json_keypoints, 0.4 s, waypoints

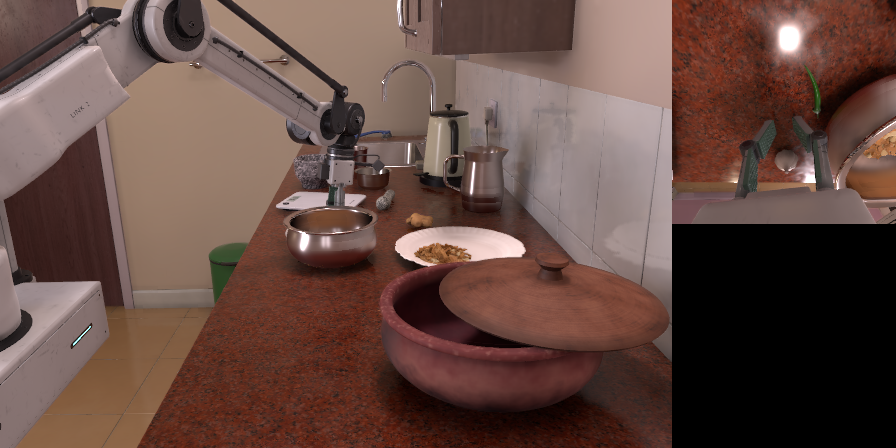R 498 677 31, -12 -7 -99, 28 -96 4, 27. Base. Camera 577 -679 452, -5 95 -30, 100 4 -4
{"arm": {"points": [513.3, 686.1, 150.0, 491.7, 699.8, 30.4, 505.1, 654.4, 32.1]}, "base": [0.0, 0.0, 0.000]}

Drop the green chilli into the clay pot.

{"arm": {"points": [551.5, 687.5, 144.3, 506.0, 682.6, 31.2, 524.7, 642.5, 34.0]}, "base": [0.0, 0.2, 0.000]}
